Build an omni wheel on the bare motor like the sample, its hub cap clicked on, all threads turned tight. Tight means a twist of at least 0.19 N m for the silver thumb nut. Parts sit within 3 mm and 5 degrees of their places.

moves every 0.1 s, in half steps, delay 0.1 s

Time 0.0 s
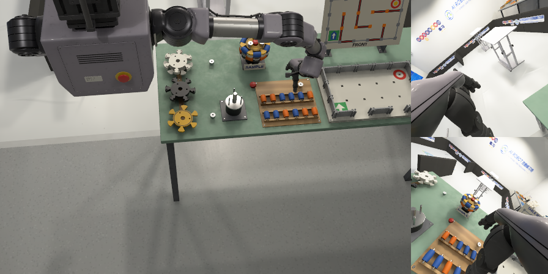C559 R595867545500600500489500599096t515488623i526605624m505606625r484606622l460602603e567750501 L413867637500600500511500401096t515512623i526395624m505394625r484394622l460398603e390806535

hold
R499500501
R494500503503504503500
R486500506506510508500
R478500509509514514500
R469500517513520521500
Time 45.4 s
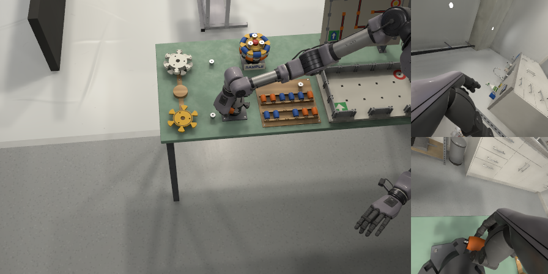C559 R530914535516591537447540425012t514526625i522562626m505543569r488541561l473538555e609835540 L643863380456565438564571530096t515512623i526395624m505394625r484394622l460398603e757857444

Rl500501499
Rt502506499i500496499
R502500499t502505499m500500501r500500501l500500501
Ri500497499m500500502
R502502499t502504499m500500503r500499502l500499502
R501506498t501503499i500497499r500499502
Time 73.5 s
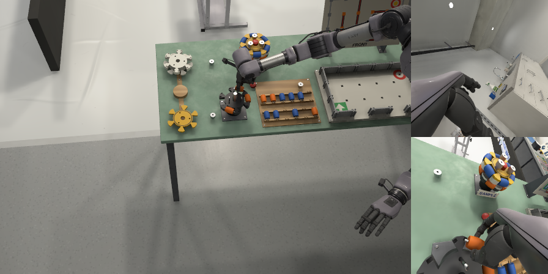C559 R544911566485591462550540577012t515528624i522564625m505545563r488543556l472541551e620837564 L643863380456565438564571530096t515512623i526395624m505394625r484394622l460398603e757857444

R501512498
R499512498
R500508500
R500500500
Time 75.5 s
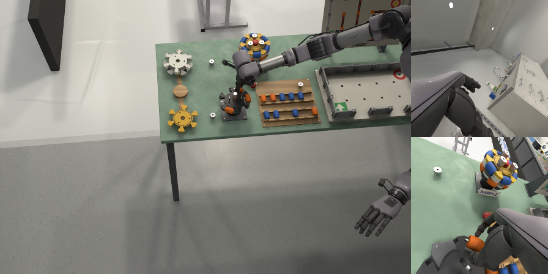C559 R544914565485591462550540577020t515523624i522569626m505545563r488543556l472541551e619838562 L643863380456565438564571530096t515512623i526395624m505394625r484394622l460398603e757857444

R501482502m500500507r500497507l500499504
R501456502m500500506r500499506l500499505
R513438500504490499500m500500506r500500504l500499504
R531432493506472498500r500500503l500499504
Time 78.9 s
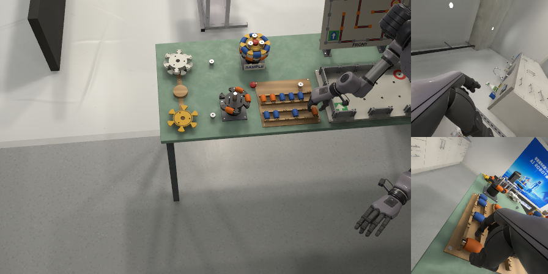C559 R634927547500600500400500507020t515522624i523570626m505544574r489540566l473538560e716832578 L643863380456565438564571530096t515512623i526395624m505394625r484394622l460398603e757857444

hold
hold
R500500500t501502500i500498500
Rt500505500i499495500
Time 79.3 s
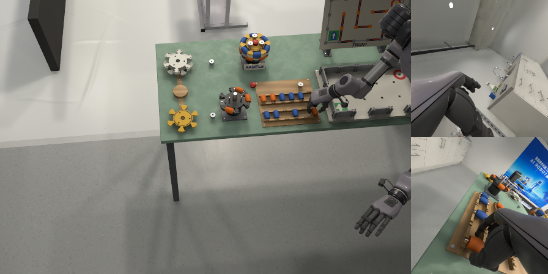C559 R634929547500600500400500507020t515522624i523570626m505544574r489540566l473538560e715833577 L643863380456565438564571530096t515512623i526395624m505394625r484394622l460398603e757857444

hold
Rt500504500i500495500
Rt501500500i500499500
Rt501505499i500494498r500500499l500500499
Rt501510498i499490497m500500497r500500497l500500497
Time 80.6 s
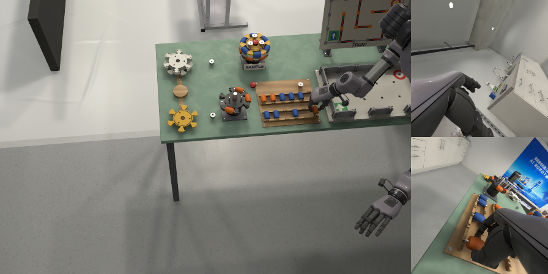C559 R633925547500600500400500507011t514528624i522564625m505544567r489540559l473538555e716831578 L643863380456565438564571530096t515512623i526395624m505394625r484394622l460398603e757857444

R420450490499524511500
R407466490500530513500m500500497r500501498l500501498
R400476488502534514500
R403480489505536515500
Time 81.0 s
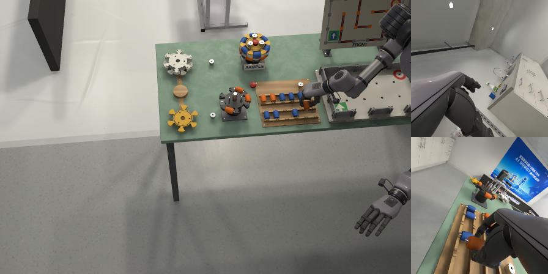C559 R618915546493600500403493523011t514528624i522564625m505544564r488541557l473539552e710836578 L643863380456565438564571530096t515512623i526395624m505394625r484394622l460398603e757857444

R407482488505536515500m500501499r500501499l500501499
R409484489504536513500
R409484487504536513500
R409484487506536515500
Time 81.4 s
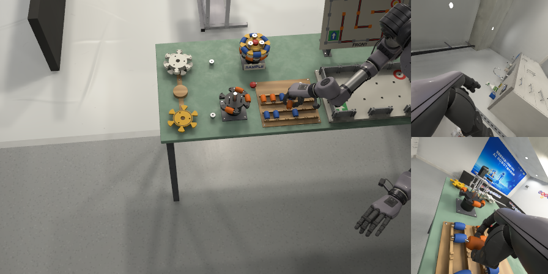C559 R598911544484599505413484547011t514528624i522564625m505545562r488543556l472540551e696847570 L643863380456565438564571530096t515512623i526395624m505394625r484394622l460398603e757857445

R411484489508534514500
R409484487508534512500
R407484488510536512500
R404484487510536512500
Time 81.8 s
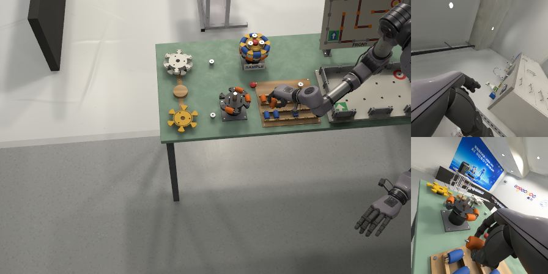C559 R579908542477596514429474566011t514528624i522564625m505545562r488543555l472540551e679856558 L643863380456565438564571530096t515512623i526395624m505394625r484394622l460398603e757857445

R402484485510534512500
R400486486511532509500
R409496489511528507500
R426506491508522506500t504512496
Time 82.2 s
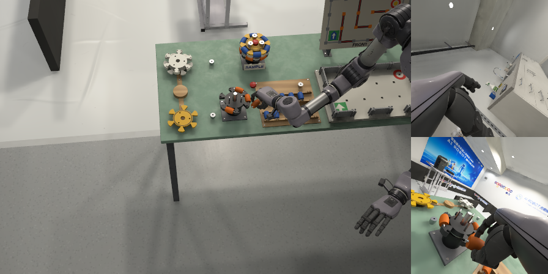C559 R559905539474593527450464579011t514528624i522564625m505545562r488543555l472540551e656858542 L643863380456565438564571530096t515512623i526395624m505394625r484394622l460398603e757857445

R457520494503514503500
R480526497
R498520501
R500508500
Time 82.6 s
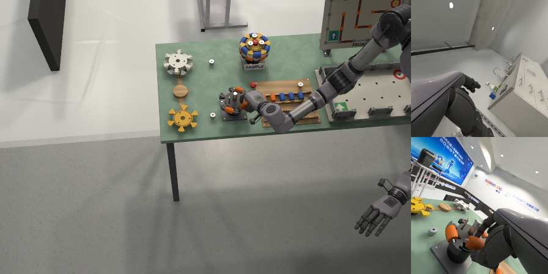C559 R548908538475591532460460583012t515528624i522564625m505545562r488543555l472540551e643856533 L643863380456565438564571530096t515512623i526395624m505394625r484394622l460398603e757857445

hold
hold
hold
hold
hold
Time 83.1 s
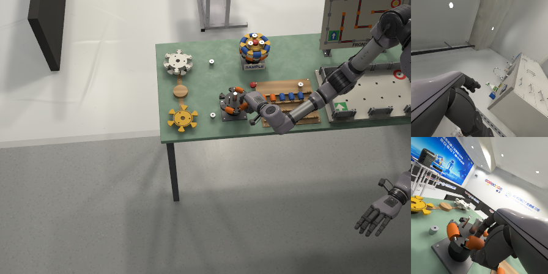C559 R548909538475591532460460582012t515528624i522564625m505545562r488543555l472540551e643856533 L643863380456565438564571530096t515512623i526395624m505394625r484394622l460398603e757857444

R500502500
R501506502
R501508502
R500510500
R500510500
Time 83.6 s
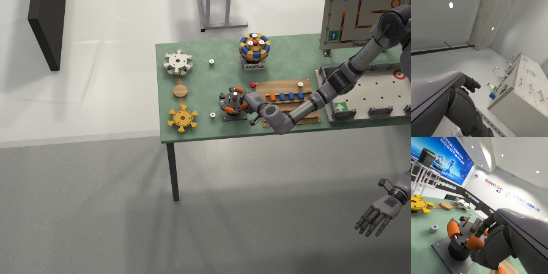C559 R548910539475591532460460582012t515528624i522564625m505545562r488543555l472540551e643856533 L643863380456565438564571530096t515512623i526395624m505394625r484394622l460398603e757857444

R500510500
R500510500t502513497
R500510500
R500510500
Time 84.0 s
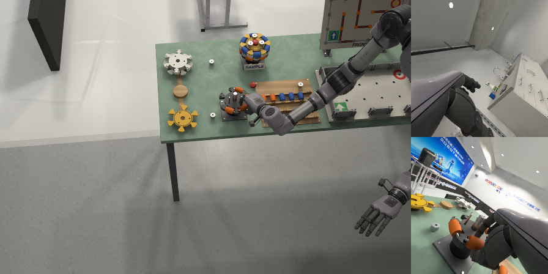C559 R548912538475591532460460582012t515528624i522564625m505545562r488543555l472540551e642855532 L643863380456565438564571530096t515512623i526395624m505394625r484394622l460398603e757857444

R500510500
R500508500
R500500500
hold
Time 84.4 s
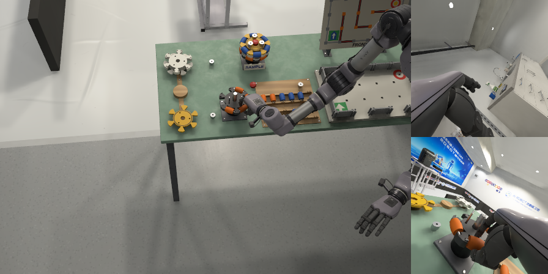C559 R548913538475591532460460582012t515528624i522564625m505545562r488543555l472540551e642855532 L643863380456565438564571530096t515512623i526395624m505394625r484394622l460398603e757857444

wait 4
Rt501510498i499490497
Rt501504499i500496499
Rt501500500i500501500
Rt501499500
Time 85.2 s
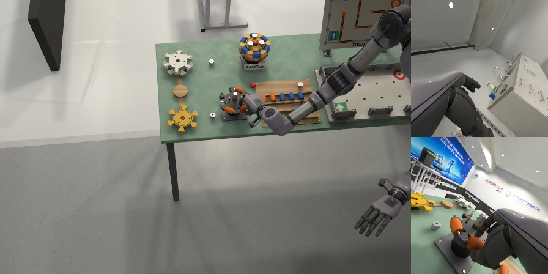C559 R548913538475591532460460582012t514528624i522564625m505545562r488543555l472540551e642855532 L643863380456565438564571530096t515512623i526395624m505394625r484394622l460398603e757857444

Ri500501500
Rt500499500
Rt500498500i500502500
Rt500497500i500503500
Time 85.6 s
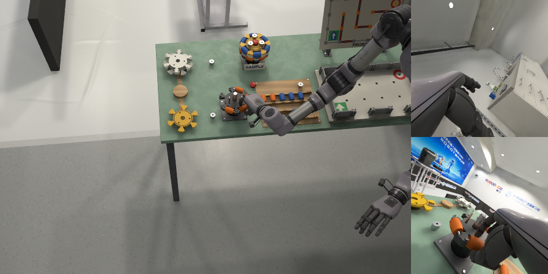C559 R548914538475591532460460582015t515526624i522566626m505545562r488543555l472540551e642855532 L643863380456565438564571530096t515512623i526395624m505394625r484394622l460398603e757857444

hold
Rt500499500m500499503r500499503l500499502
R500496500i500501500m500499506r500499505l501498505
R500476500i500501500r500499505l501498506
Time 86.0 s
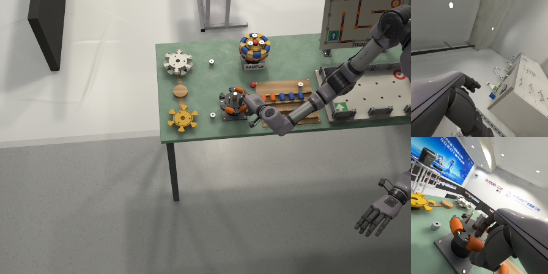C559 R548913538475591532460460582019t515523624i522569626m505545563r488543556l472540551e642855532 L643863380456565438564571530096t515512623i526395624m505394625r484394622l460398603e757857444

R500450500495500497500m500500506r500499505l500499505
R497426505478502483500m500500506r500499505l500500504
R493416511460502470500m500500505r500499505
R492418507456502465500
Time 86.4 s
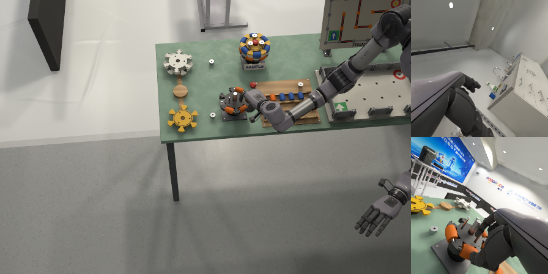C559 R548904539480594526459467585018t515523624i523570626m505544571r489541563l473538558e643856536 L643863380456565438564571530096t515512623i526395624m505394625r484394622l460398603e757857444

R495426504462500470500t500499500
R498454499478500482500m500500501
R500482500491500490500
hold
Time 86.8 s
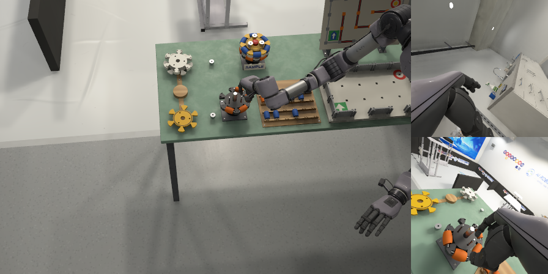C559 R548890539498600501456498590019t515523624i523570626m505544574r489540566l473538559e636852547 L643863380456565438564571530096t515512623i526395624m505394625r484394622l460398603e757857444

hold
hold
B504493500
B510481500
